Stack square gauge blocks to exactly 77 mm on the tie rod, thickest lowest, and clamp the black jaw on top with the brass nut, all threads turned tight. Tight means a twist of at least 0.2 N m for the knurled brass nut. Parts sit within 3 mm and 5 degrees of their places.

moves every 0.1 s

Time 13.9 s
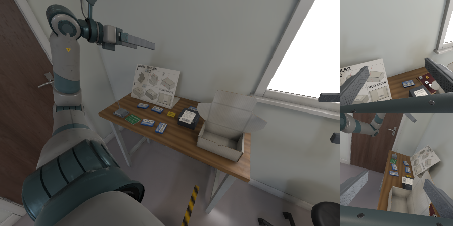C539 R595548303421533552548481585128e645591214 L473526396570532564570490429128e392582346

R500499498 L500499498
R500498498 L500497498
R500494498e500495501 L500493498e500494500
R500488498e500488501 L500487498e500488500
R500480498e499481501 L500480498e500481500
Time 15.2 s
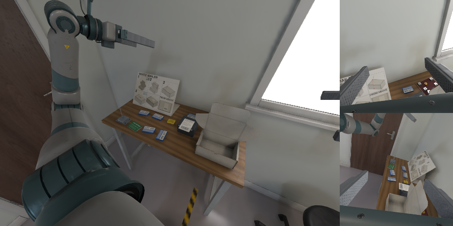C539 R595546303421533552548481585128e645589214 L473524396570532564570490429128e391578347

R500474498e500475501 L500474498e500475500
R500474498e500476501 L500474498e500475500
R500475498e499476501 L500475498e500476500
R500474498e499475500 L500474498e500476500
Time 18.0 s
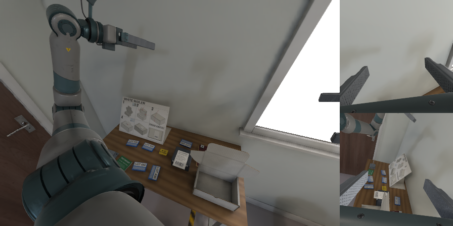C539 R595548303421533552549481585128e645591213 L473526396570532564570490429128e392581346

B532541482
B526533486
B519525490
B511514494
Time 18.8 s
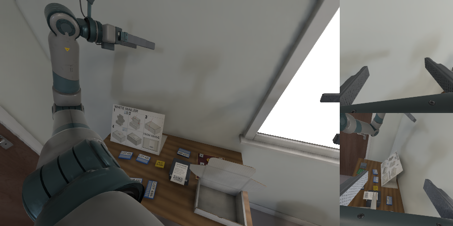C539 R595547302421533552548481585128e645591213 L472525395570532564570491429128e392581347

hold
hold
hold
hold
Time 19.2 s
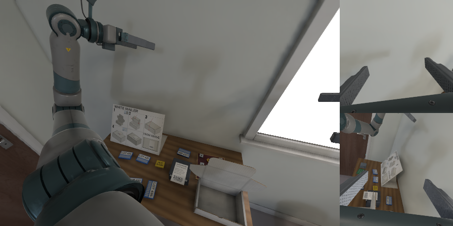C539 R595548303421533552548481586128e645591213 L472526396570533564570490429128e392581346

hold
hold
hold
hold
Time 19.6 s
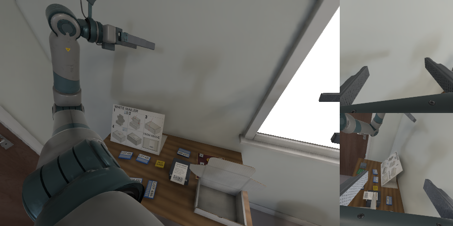C539 R595548302421533552549481585128e645591214 L472526396570532564570490429128e392581347

L504506496500501501500
L510514492499503502500
L519526487498506503500
L527537484497508505500
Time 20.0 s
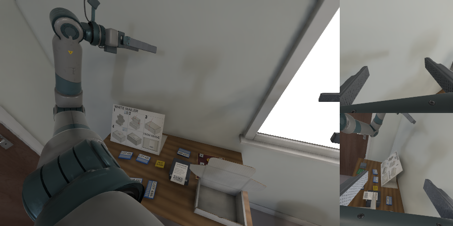C539 R595548303421533552548481585128e645591213 L474529395570534563569491428128e392583346

L533547481496510506500
L536552479496511507500
L537554478496511507500
L537554477496511507500
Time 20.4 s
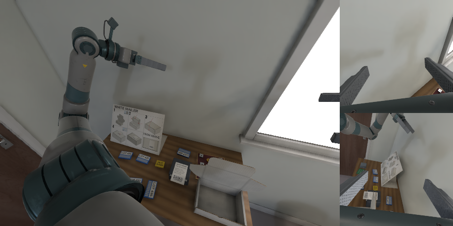C539 R595548303421533552548481585128e645591213 L487547389574542552560492420128e394591344

L537554477497511507500
L537555477497512508500e500512494
L536555477497512508500
L536554477497512508500
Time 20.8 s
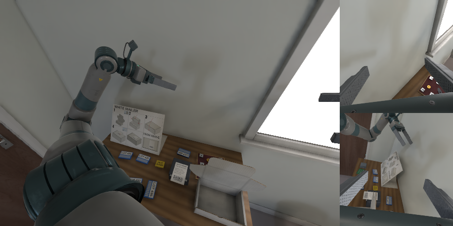C539 R595548303421533552548481585128e645591214 L498563383576549542551494414128e394596343

L536554477497511508500
L536554478498511508500
L536554478498511508500
L535554478499511508500
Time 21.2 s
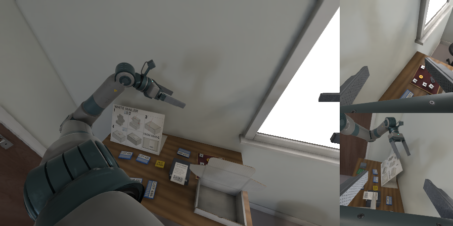C539 R595548303421533552548481585128e645591214 L512585375576559529538496408128e395597343

L535554478499511508500
L535554478499512508500
L535554479499512508500
L535553479499511508500
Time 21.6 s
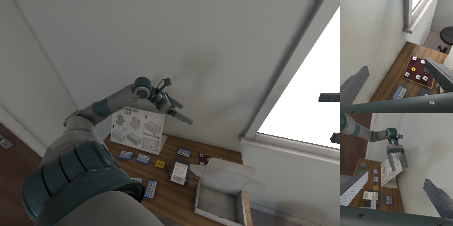C539 R595548303421533552548481585128e645591214 L524603368573566518526497404128e399596347

L535554479500511508500
L535553479500511508500
L533550480501511507500
L530545482501510507500
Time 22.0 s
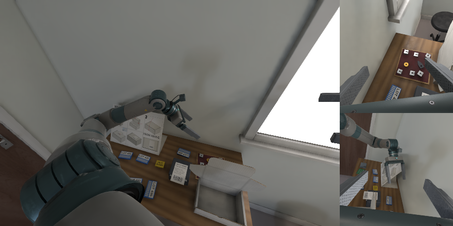C539 R595548303421533552548481585128e645591213 L536622362568573509514499401128e412606350

L523535485501507505500
L516525489500505504500
L508513493
L503505497
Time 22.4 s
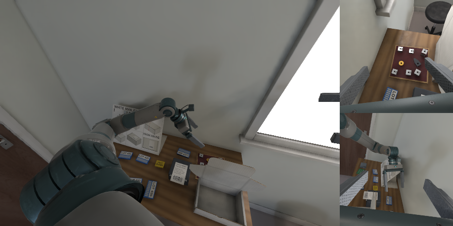C539 R595548302421533552548481585128e645591213 L542632358564577504506500400128e420613350

hold
hold
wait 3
L499498498
hold
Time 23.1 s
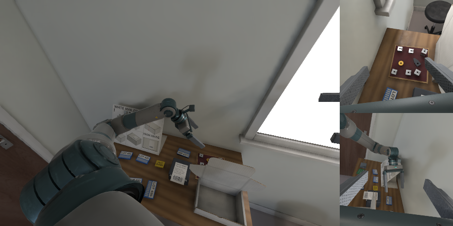C539 R595548302421533552548481585128e645591213 L542633358564577504506500400128e420613350

hold
hold
hold
L508500500500497504495
L517502501499492508483
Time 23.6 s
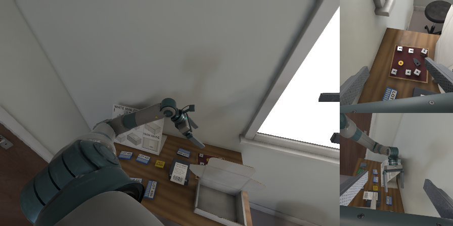C539 R595548302421533552548481585128e645591213 L543633358564577504507500400127e421613351

L532506503498486514500
L544510504497480519487
L552516501495476522500e614506516
L554522496493474524486e611490516
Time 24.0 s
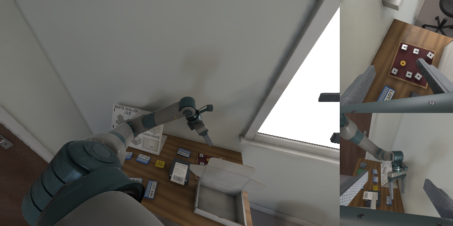C539 R595548303421533552548481585128e645591213 L555636360546588511527499404098e450617356

L547533488492474524500e596478513
L538541481490474523487e582474508
L527548471489475522500e567478502
L519551463487475520486e557482498
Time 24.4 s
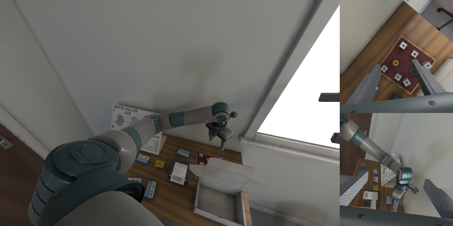C539 R594548302421533552548481585128e644591213 L570649354517598510555499416071e478610360

L513551456485476519500e551487494
L511549452483477518489e546495488
L510544451482479517500e542506481
L510539453483482514496
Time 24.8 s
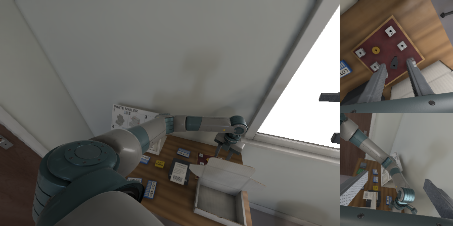C539 R594547302421533552549481585128e644591213 L574666339493600493575500434046e495608356

L507530461486486511500
L505521472490491507500
L502510485494495503500
L500504493497498501500
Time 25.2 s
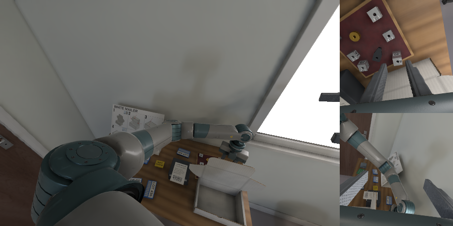C539 R594547302421533552548481585128e644591213 L577675329485596479583501444042e502613350

hold
hold
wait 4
L498499500
hold
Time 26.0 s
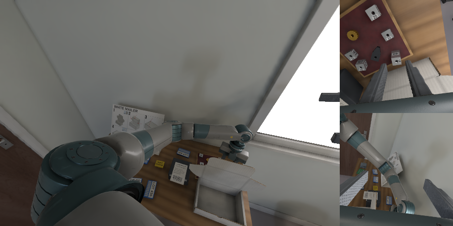C539 R594547302421533552548481585128e644591213 L577675328485596477584500445042e502613350

hold
hold
L498506499
L498514498
L497524496
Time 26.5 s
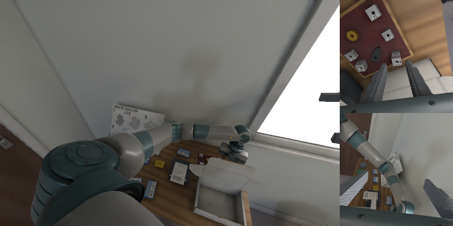C539 R594547302421533552548481585128e644591213 L577676328485596477584500445042e502614350

L497529495
L497528495
L498523497
L499515498
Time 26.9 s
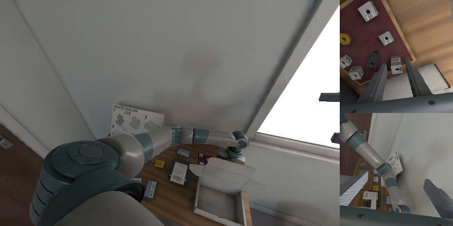C539 R594547302421533552548481585128e644591213 L576686327484596477584500445042e501617347

L498509499
L498504499
hold
hold
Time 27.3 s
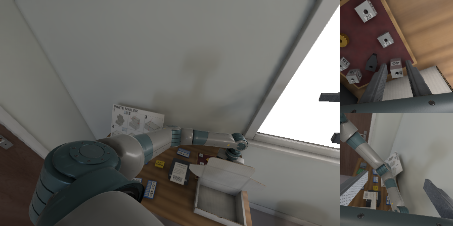C539 R594547302421533552548481585128e644591213 L576689327485596477584500445042e501618347

L499499500500500500460
L499499500500500500460
L499499500500500500463
hold
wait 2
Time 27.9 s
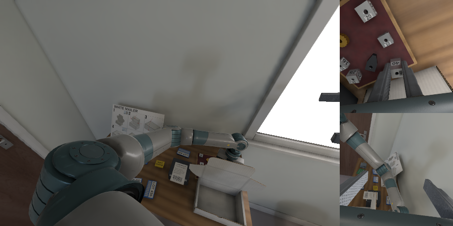C539 R594547302421533552548481585128e644591213 L576689327485596477584500445024e501618347

L499490499
L498482500
L493475503500501500500
L485473507499503500500
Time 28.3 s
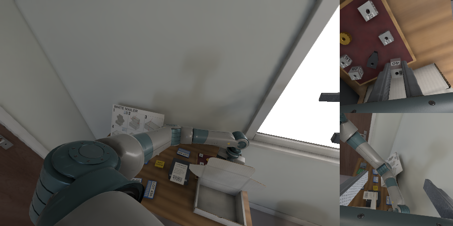C539 R594547302421533552548481585128e644591213 L575685327485596477583500445024e500617348

R498499499 L472470514499507501500
L460466522498510501500e473475528
L451464527498512502500e466464535
L446463530498512502500e461458537
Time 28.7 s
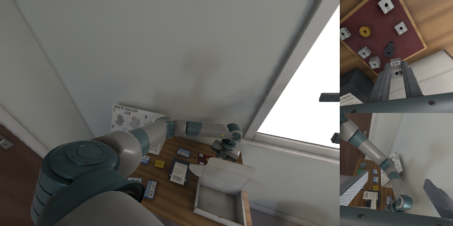C539 R594548302421533552549481585128e644591213 L564675333482596478578500437024e491610356

L443464531498512502500e459457534
L443464532498513502500e457457530
L442464531498513502500e456461525
L442465530498513502500e457461521
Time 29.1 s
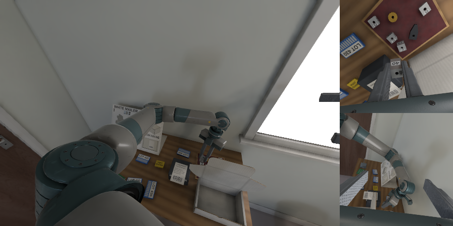C539 R594548302421533552548481585128e644591213 L546663344478595479568500426024e476596367

L440467529499513502500e453461518
L438468527499513502500e451464514
L436471524499513502500e448470509
L434473521499513502500
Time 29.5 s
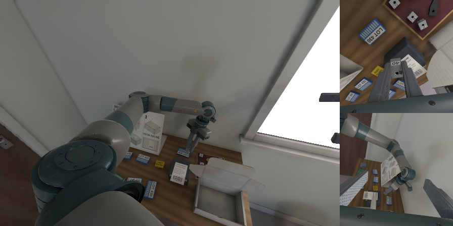C539 R594547302421533552548481585128e644591213 L526653353473595482556500417024e459584372

L433477518499513501500
L431479516499513501500
L430482513500512501500
L430484510500512501500
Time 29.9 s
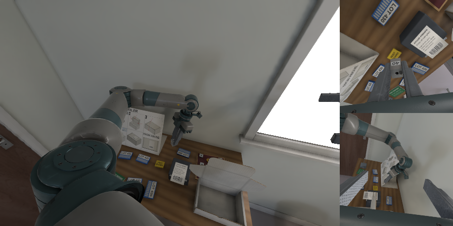C539 R595548302421533552548481585128e645591213 L503646359470595486543500409024e438577371

L429487507500512501500
L429489505500513501500
L428491503500513500500
L428493500500513500500
